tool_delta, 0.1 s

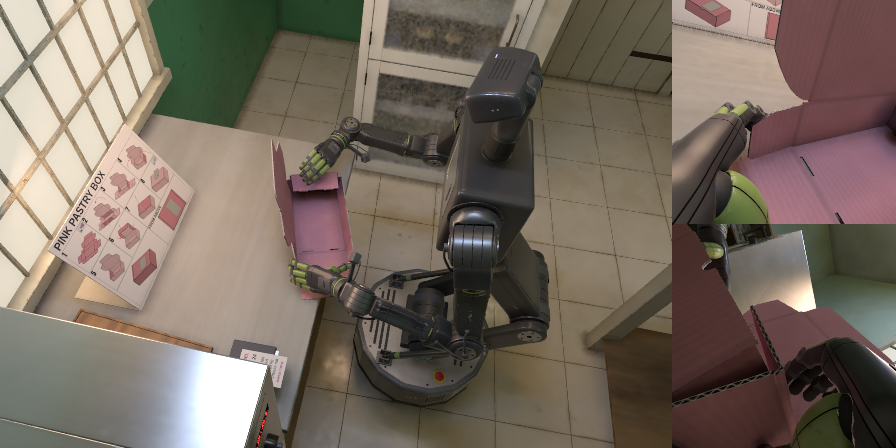R -29 1213 995, -69 53 -49, 0 -69 -73, 56, tips 15 12 125, 21 82 126, 4 82 126, -12 82 121, -28 84 109. L 14 1244 717, 5 61 79, 100 -1 -5, 96, tips 15 36 107, 21 -130 107, 4 -130 108, -13 -130 105, -30 -125 84. Base. Camera 2075, 4 83 56, 100 -4 0

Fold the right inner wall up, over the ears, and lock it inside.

R500500500500500500499t500500500i500500501m500500500r500500500l500500500 L504495502504500497500t500492506i500505504m500503502r500505505l502504505 B500500500
